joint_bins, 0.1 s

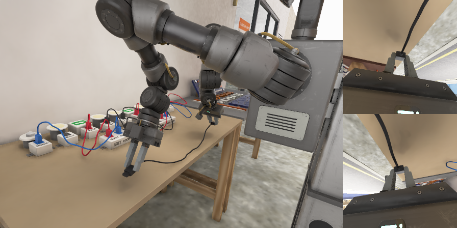R joints 112 -10 -131 124 -74 17 120, 370 -196 80, 1 -61 -79, 100 1 1, 23. L joints 115 23 -143 132 -74 -1 103, 380 381 80, -6 52 -85, -100 -10 1, 23. Torso joints 743. Base. Camera 6 756 400, 53 -80 -28, -82 -57 7

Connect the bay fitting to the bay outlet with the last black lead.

137 139 136 131 132 129 122 1 140 142 131 125 132 135 110 1 128 128 128 128
